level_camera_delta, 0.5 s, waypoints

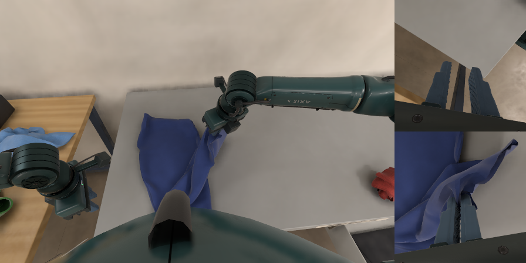R 57 438 388, -17 94 28, 86 0 50, 4. L -271 485 186, 0 100 9, 43 8 -90, 24. Base. Head -6 49. Camera 801, 0 75 66, 100 0 0

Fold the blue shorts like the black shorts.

R432493538515499508502 L500500500 B500500500
